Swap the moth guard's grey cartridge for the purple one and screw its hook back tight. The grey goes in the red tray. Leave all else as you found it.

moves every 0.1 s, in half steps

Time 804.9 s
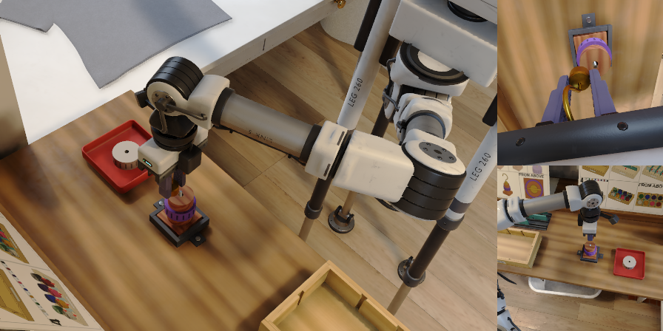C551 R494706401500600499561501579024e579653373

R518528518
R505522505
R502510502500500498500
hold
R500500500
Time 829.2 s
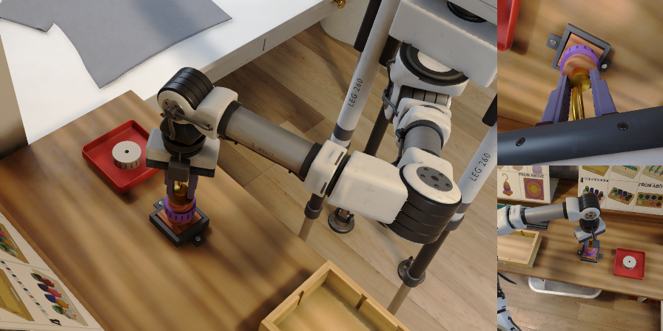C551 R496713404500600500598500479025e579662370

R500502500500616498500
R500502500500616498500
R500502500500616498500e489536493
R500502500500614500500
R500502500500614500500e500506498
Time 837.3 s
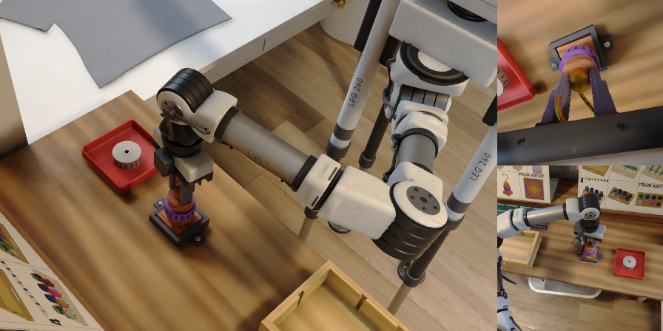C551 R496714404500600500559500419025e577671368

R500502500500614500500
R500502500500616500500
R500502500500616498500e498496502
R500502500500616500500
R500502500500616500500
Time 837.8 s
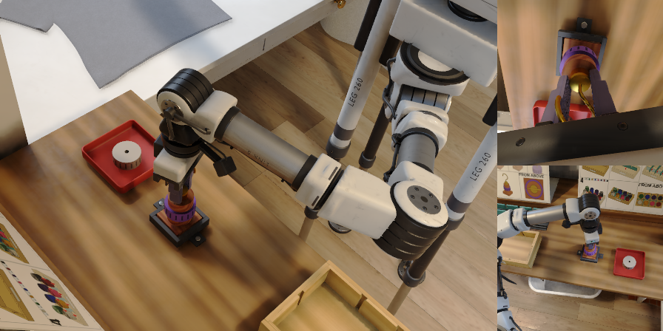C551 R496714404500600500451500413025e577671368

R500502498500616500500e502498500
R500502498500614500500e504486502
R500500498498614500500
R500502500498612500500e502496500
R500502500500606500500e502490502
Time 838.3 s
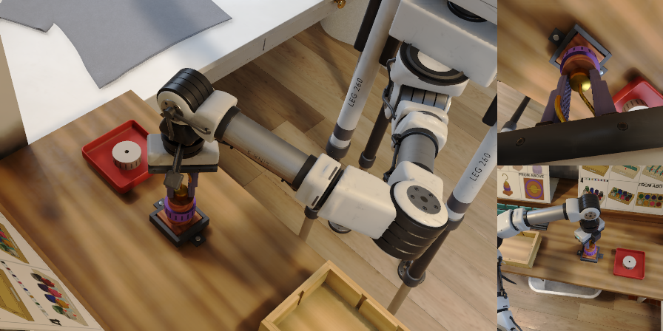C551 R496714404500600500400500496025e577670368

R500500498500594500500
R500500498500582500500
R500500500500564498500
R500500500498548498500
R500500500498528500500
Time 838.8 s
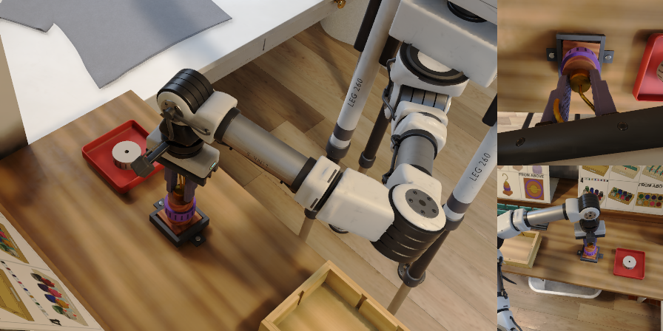C551 R496714404500600500413500549025e577672368

R502500500500514500500
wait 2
R502500500500504498540
R502500500500504498540
R502500500500504498540
R502500500500504498540
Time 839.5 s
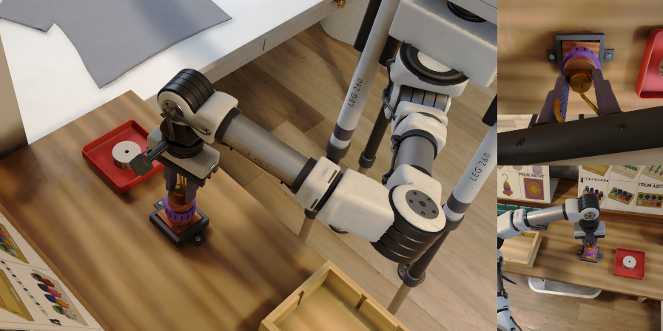C551 R496714404500600500415500553031e577672368

R500500500500502500532
hold
hold
hold
hold
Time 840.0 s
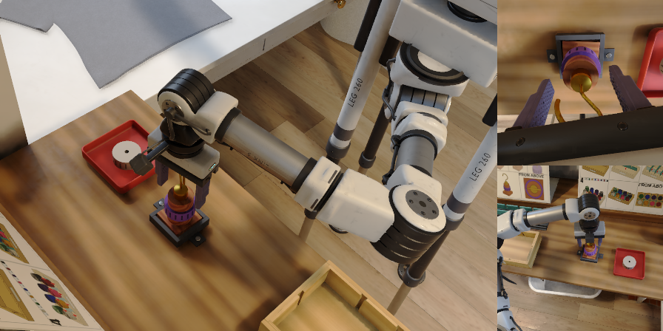C551 R496714404500600500416500554070e577672368

hold
R500498500
R500476500e505460509
R500450500e506438515
R500420500
R500402500
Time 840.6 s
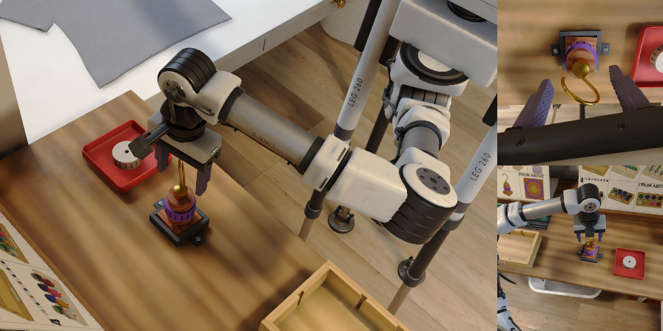C551 R496701404500600500416500554070e578663370

R506394503
R517396512
R543420529
R565448542
R566472540498500498500
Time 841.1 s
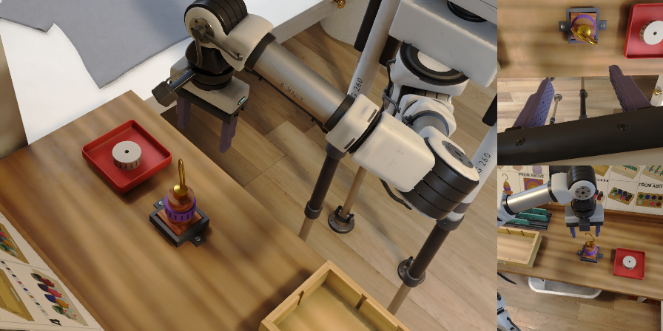C551 R506680410499600500416499554070e582652373

R549486530
R526496517
hold
R502500502
hold
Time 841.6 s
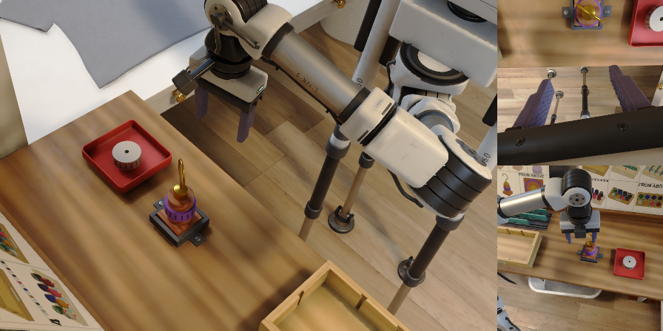C551 R511679414500600500416500554070e585651373

hold
hold
hold
hold
hold
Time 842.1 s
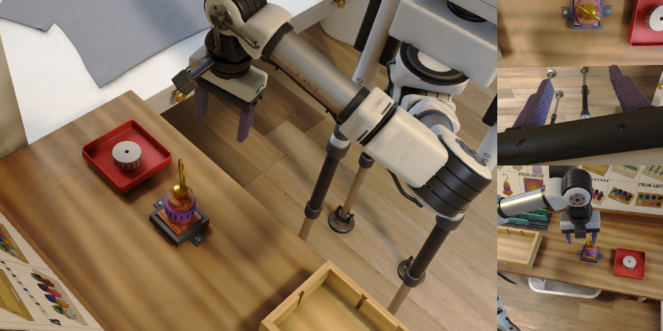C551 R511679414500600500416500554070e585651373

done
